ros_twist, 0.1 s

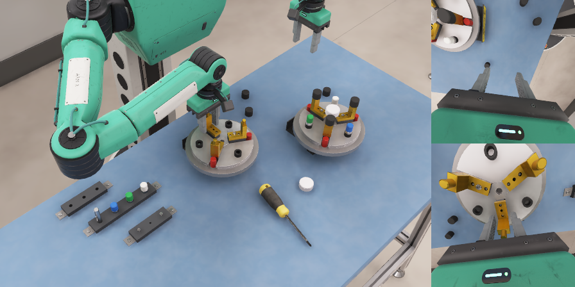R 387 -119 101, 0 0 -100, 2 -100 0, 34. L 394 239 198, 0 0 -100, -100 0 0, 56. Base. Camera 1135 -741 1116, -50 43 -75, 66 75 0

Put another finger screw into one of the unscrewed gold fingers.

right_twist: {linear: {x: -0.003, y: 0.000, z: 0.061}, angular: {x: 0.00, y: 0.00, z: 0.00}}
right_gripper: {position: 0.034}
left_twist: {linear: {x: 0.000, y: 0.000, z: 0.000}, angular: {x: 0.00, y: 0.00, z: 0.00}}
left_gripper: {position: 0.056}
cmd_vel: {linear: {x: 0.000, y: 0.000}, angular: {z: 0.00}}
